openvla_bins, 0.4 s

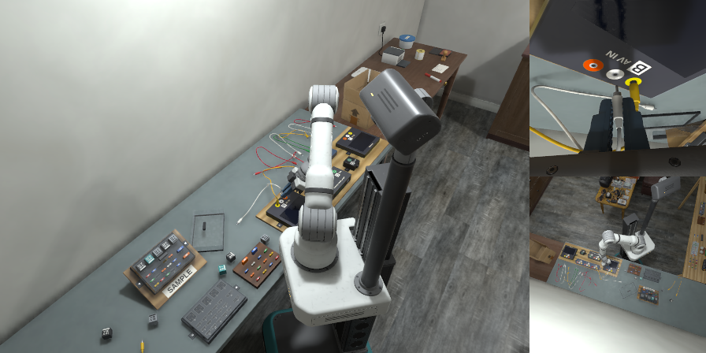R 85 76 1662, -61 63 49, 10 67 -73, 9. Base. Camera 1279, -4 -73 -68

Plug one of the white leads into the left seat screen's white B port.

127 131 132 128 128 128 0 128 128 128
